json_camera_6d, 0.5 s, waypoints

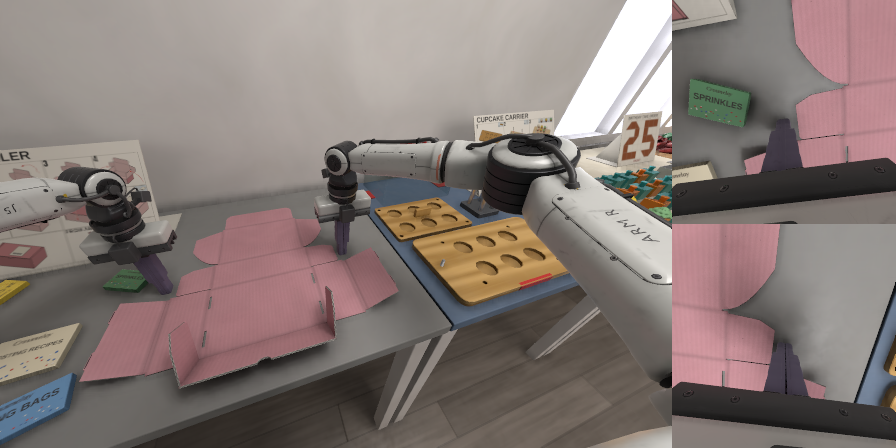R 16 70 624, 0 80 59, 96 -18 24, 0. L -397 147 521, 0 80 60, 95 -18 24, 0. Base. Camera 440, 0 -80 -60
{"right": {"position": [0.016, 0.070, 0.624], "rotation": [-0.296, -0.567, 0.769, 0.955, -0.179, 0.235], "gripper": 0.000}, "left": {"position": [-0.397, 0.147, 0.521], "rotation": [-0.298, -0.570, 0.766, 0.955, -0.177, 0.239], "gripper": 0.000}, "base": [0.000, 0.000, 0.000]}

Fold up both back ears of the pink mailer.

{"right": {"position": [0.000, 0.072, 0.625], "rotation": [-0.299, -0.562, 0.771, 0.954, -0.180, 0.240], "gripper": 0.005}, "left": {"position": [-0.378, 0.143, 0.528], "rotation": [-0.307, -0.564, 0.766, 0.952, -0.188, 0.243], "gripper": 0.000}, "base": [0.000, 0.000, 0.000]}
